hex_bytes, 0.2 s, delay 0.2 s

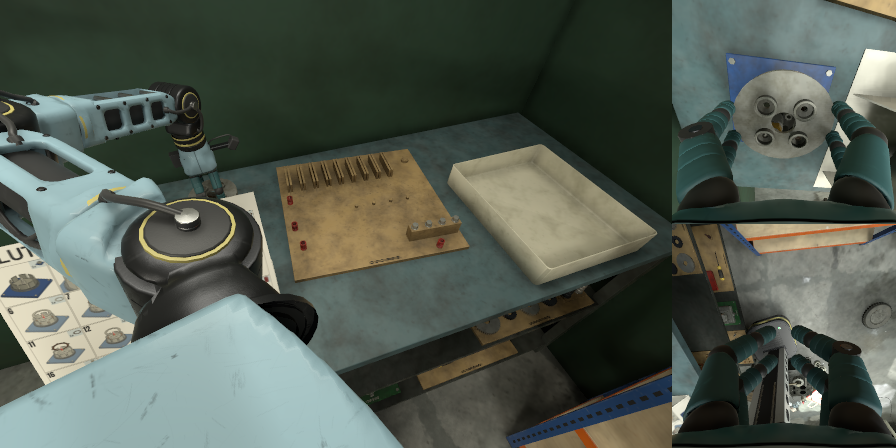R 462 367 -100, 0 100 0, 25 0 -97, 15, tips 19 -16 131, 19 15 131, -19 16 131, -19 -16 131. L -291 507 544, 1 100 0, 41 0 -91, 100, tips 19 57 132, 19 -59 132, -19 -59 132, -19 58 132. Base. Head 58 49. Camera 640, 0 75 66, 100 0 0

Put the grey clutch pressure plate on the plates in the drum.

7FF7FC7FF800800800DE38008008008008008008008008008008008007EE7FC8178008008003CB800800800800800800800800800800800800800800800800800
